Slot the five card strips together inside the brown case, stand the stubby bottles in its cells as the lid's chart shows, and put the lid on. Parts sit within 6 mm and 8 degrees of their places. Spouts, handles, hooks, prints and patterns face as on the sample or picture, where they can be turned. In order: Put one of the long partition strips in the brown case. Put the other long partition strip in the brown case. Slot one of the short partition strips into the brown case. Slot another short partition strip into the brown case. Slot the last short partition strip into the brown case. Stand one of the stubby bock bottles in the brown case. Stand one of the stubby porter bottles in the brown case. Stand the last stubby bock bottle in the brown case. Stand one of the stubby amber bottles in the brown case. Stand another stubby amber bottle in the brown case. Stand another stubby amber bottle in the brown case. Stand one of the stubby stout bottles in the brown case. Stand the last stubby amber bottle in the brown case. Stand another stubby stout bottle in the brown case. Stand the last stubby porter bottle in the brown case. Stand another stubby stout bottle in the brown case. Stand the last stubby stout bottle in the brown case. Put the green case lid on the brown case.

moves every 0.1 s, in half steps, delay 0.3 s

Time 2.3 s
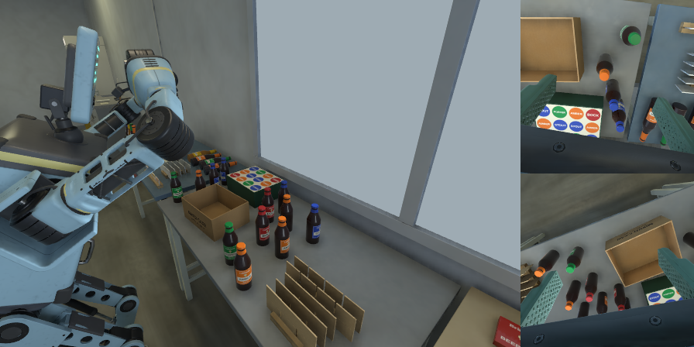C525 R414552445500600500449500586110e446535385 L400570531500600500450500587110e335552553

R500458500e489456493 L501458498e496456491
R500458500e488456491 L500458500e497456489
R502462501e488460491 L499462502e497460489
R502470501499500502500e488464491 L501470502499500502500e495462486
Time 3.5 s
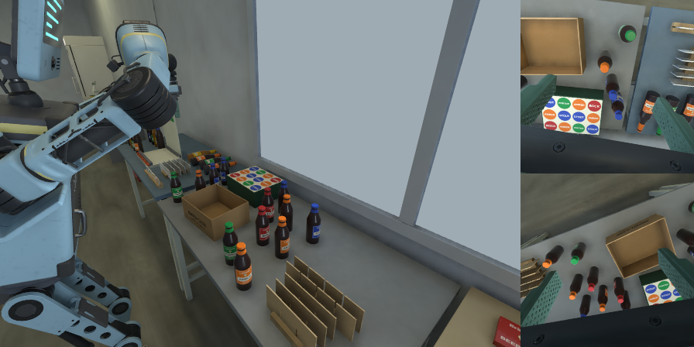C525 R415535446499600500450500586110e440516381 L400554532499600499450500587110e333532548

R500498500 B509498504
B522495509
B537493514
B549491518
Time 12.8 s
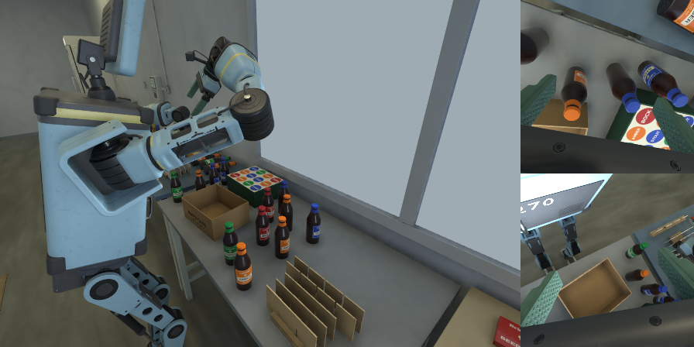C525 R436532472430570515476457587110e494529399 L405613563511599509572486568110e323556568

R522438510488530574500e509544451
R540434513486532575500e506542448
R560436516483536578500e504542441
R580446518480538582500e502544440
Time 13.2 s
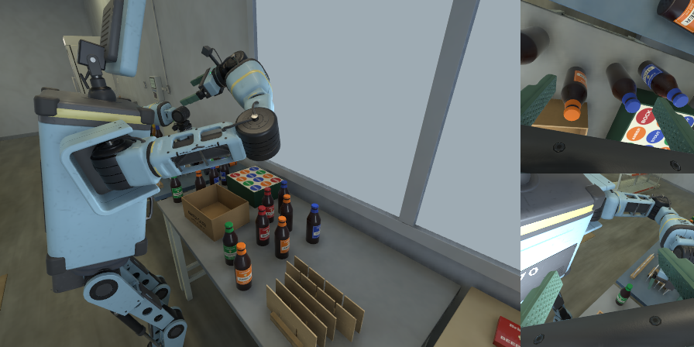C525 R436521473409529530517460590110e498538390 L405613563511599509572486568110e323556568

R599458518476538582500e498544439
R618472517473538584500e492540438
R633492515469540585500e488536437
R644520512466540588500e485536434
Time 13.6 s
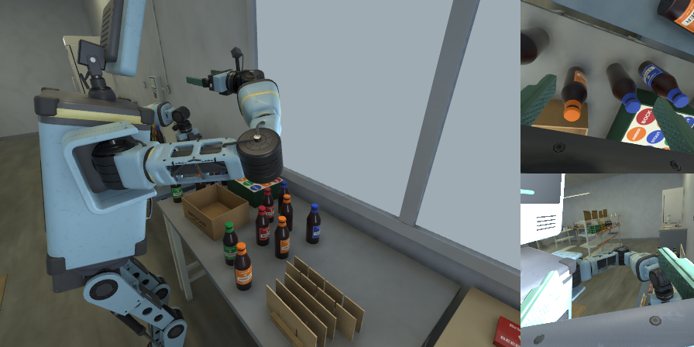C525 R451508477418482554555495583110e499547378 L405613563510599509572486568110e323556568

R650546505464540588500e482532435
R650570497460540587500e478524436
R644596487459540584500e476520437
R635616475457540582500
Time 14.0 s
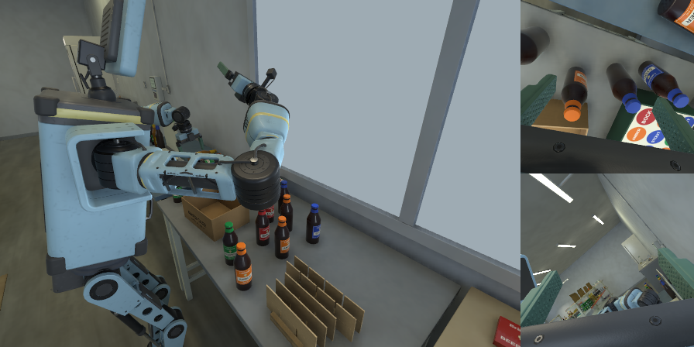C525 R480509480459458581561553559110e496555364 L405613563510599509572486568110e323556568

R622634463456540577500
R609640449456542571500e472504449
R592642436454540564500e473498453
R576638425452538555500e476492460
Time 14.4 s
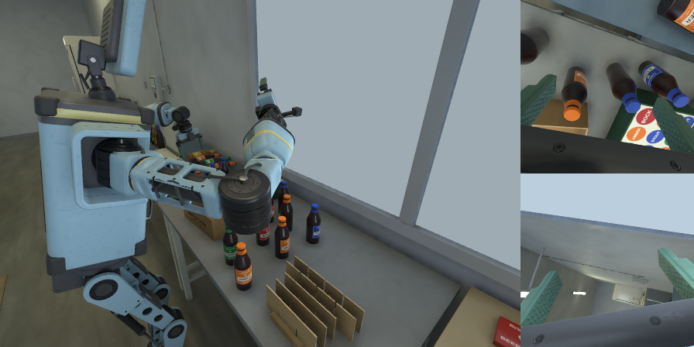C525 R511531476508477597524595521110e491559350 L405613563511599509572486568110e323556568

R564632416451536549500
R556616407454534541500
R548604401453530535500
R538588398453528529500
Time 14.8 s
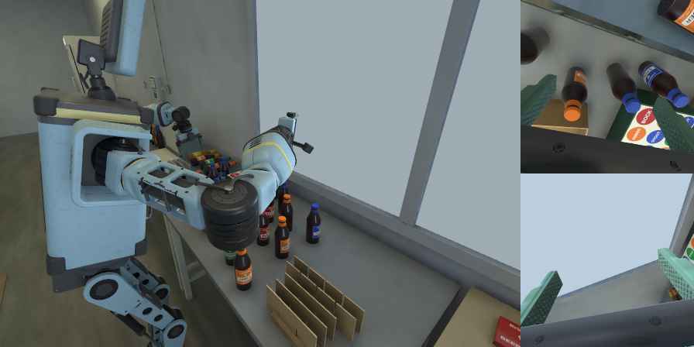C525 R529561462537521591480597486110e485559340 L405613563511599509572486568110e323556568

R530574396453524527500
R524560397456520523500
R518548397459516522500
R511538399461514523500
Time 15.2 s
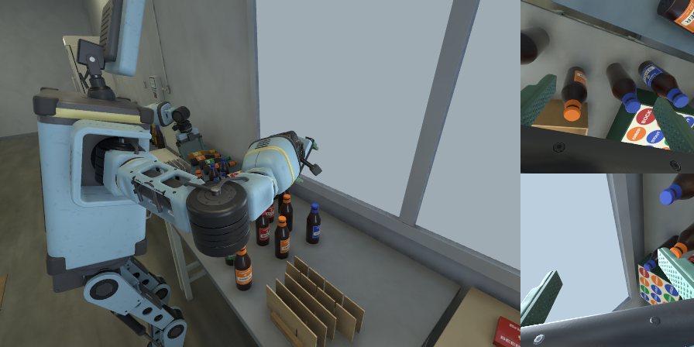C525 R539583440544559567452579462110e481557334 L405613563511599509572486568110e323556568

R505530404463512521500e496484493
R500524409466508520500
R492516413470506521500
R487510418473506522500
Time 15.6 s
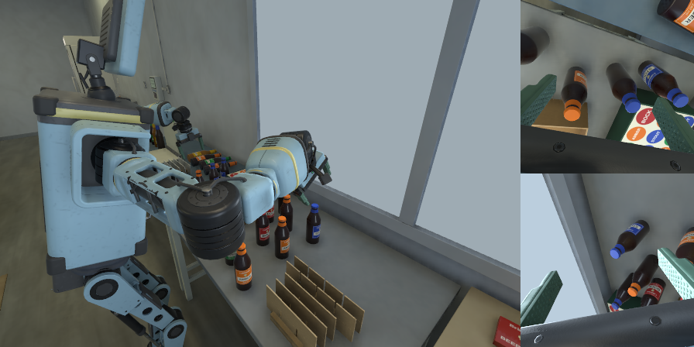C525 R542593419538583541435556448110e479555331 L405613563511599509572486568110e323556568

R485508425475506522500
R483506433478504521500
R481502441482502520500
R481500447485500519500
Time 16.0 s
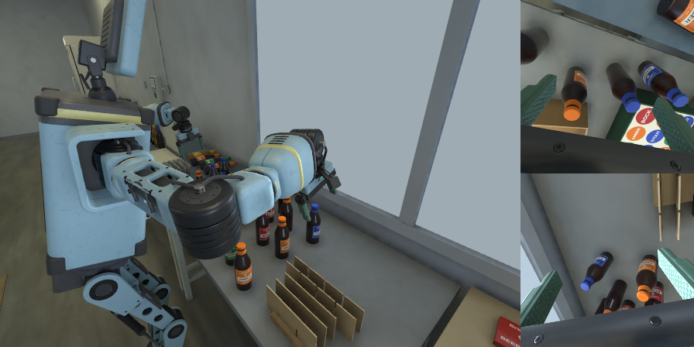C525 R540596400526594521426533442110e478553329 L405613563511599509572486568110e323556568

R481498455487500517500
R481498462490502516500
R484496467490502514500
R487498472491500510500
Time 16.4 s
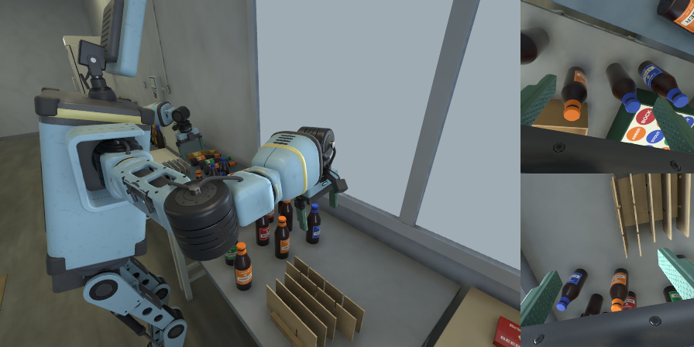C525 R536596388512599508422514439110e477553328 L405613563511599509572486568110e323556568

R489498478494500509500
R492498485496500507500
R496498493
R497500497
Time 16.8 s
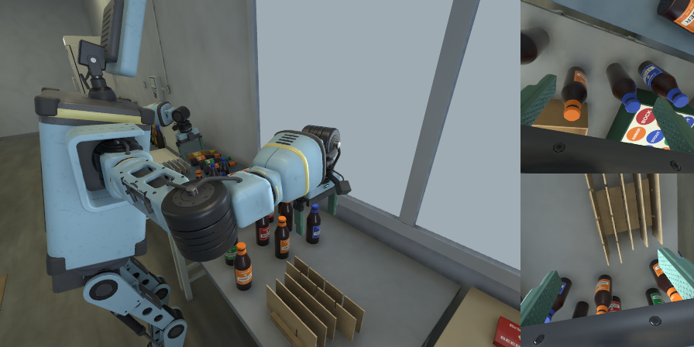C525 R533596381503600501421503439110e476553328 L405613563511599509572486568110e323556568

hold
hold
R505512495500500500460 L507502489
R509528488500500500460 L516504478
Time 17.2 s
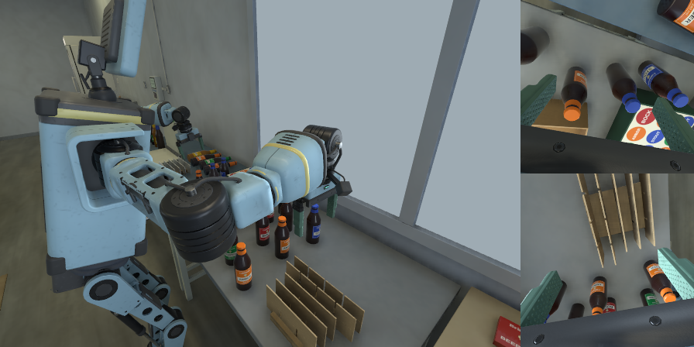C525 R532595379500600500421500439110e476552327 L405613563511599509572486568110e323556568

R517552476500500500460 L532508457
R525572468500500500460 L548510438
R529588460500500500460 L558512423
R532594457500500500460 L562512415
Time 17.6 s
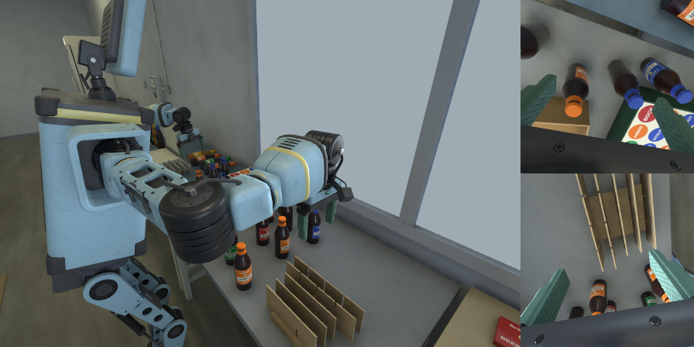C525 R533600378500600500421500439084e475553327 L407613560511599510572486568110e325556568

R533596455500500500474 L563514413499498502500e599508496
R530596456 L562518415499498502460e600508490
R529590460 L561528419498500499460e596518482
R526582464 L556546424498500499460e587530478
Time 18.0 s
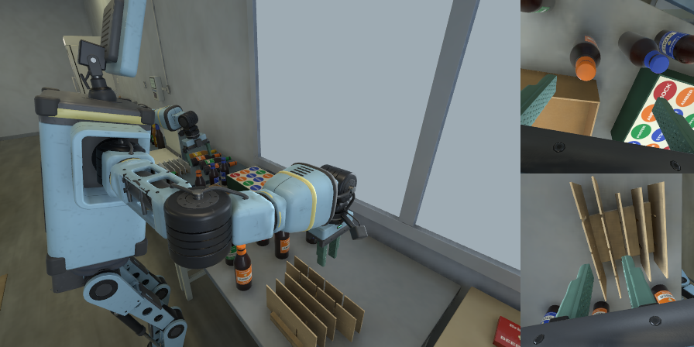C525 R540619369500600500421500439027e475555327 L420616543510599510572486568110e341559569

R519558474 L542558443501500498460
R511534482 L526566464
R504514493500498500500 L511556482
L503538495
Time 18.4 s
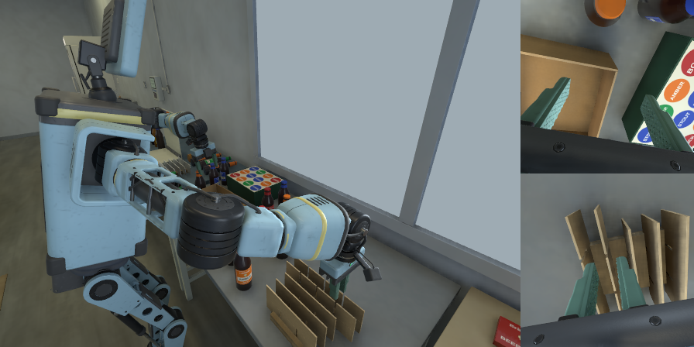C525 R546638361500600500421500439022e478559330 L433624527510599510572486568074e362563566

L502518499
L500506500
hold
hold
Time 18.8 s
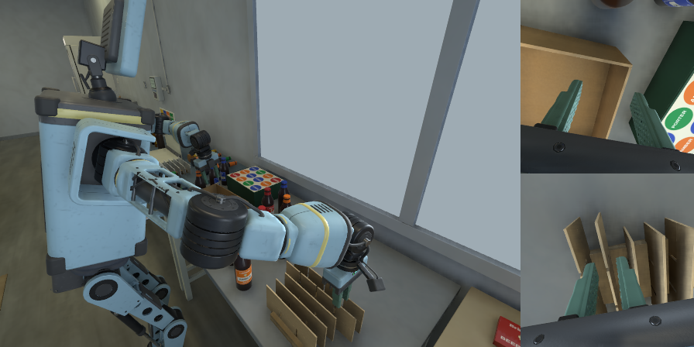C525 R547640359500600500421500438022e479560332 L435634523510599510572486568056e368570563

R501512502500502500500
R503526503500504500500
R503546503
R502556501
R500548500
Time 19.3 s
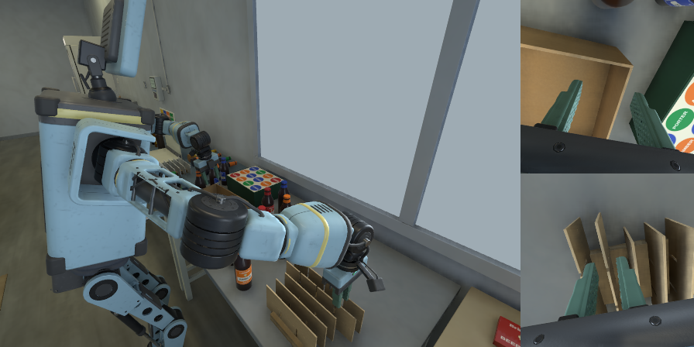C525 R547641360500600500421500439022e479561332 L435634523510599510572486568056e368570563

R500532500
R500516500
R500506500
hold
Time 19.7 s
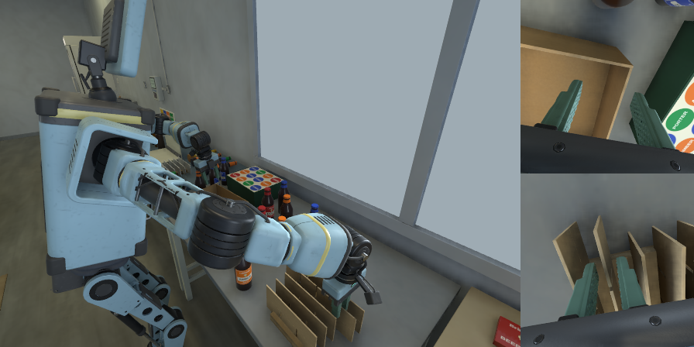C525 R547652360499600500420500440022e481565335 L435635523510599510572486568056e368570563

R500500500498500499495
hold
R500500500500500500495
hold
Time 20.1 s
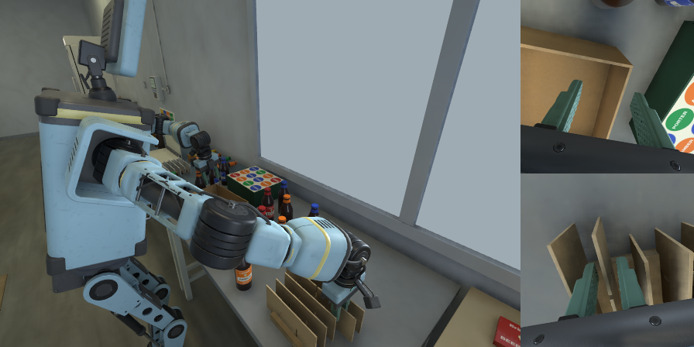C525 R547654360500600500420500440022e482566336 L435634523510599510572486568056e368570563

R500500500500500500497
hold
R500500500500500500497
hold
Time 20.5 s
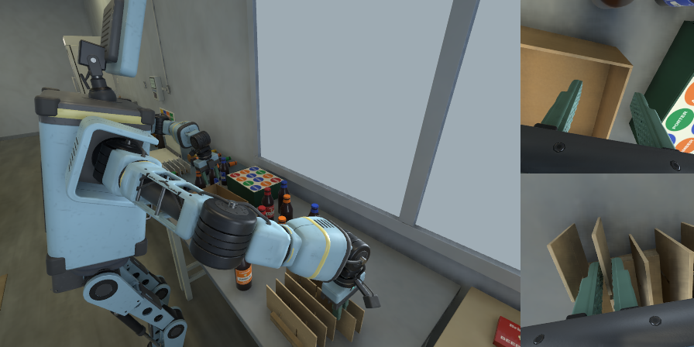C525 R547654360500600500420500440012e482566336 L435634523510599510572486568056e368570563

R500500500500500500497
hold
hold
R500486500500500500505
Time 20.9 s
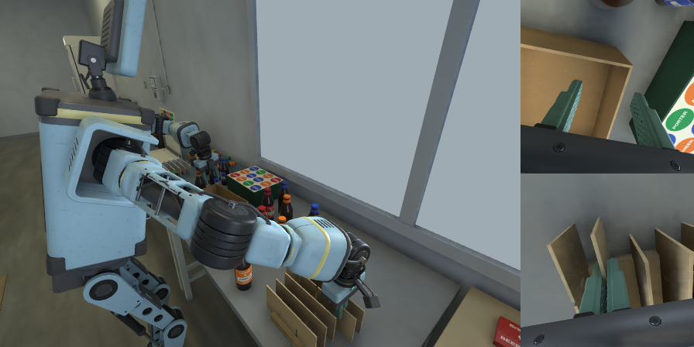C525 R547654360500600500420500440003e482566336 L435634523510599510572486568056e368570563

R500468500
R500440500
R497418503
R488406515
